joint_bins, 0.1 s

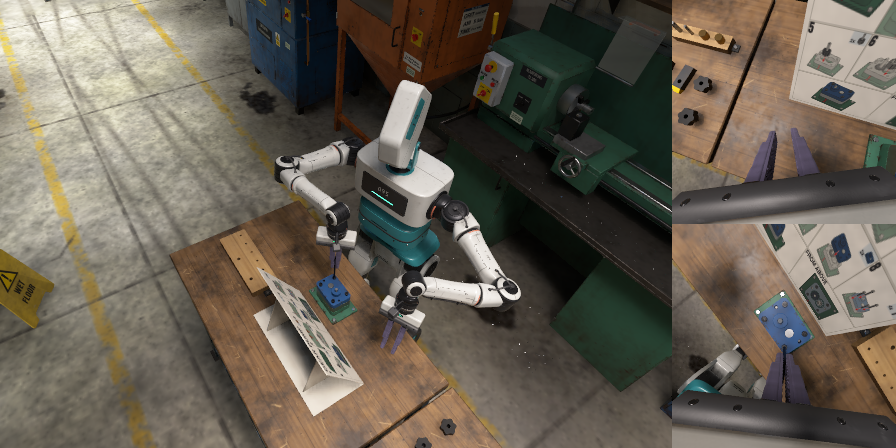R joints 101 11 -84 94 -79 96 50, 400 15 1043, 0 1 -100, 56 -83 -1, 5. L joints 72 66 -61 115 -109 93 56, 489 342 1001, 34 8 -94, 22 -98 0, 26. Torso joints 381. Base. Camera 1111 630 2310, -50 -44 -75, -69 72 4

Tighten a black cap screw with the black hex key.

128 128 128 128 128 128 128 0 128 128 128 128 128 128 128 52 128 128 128 128
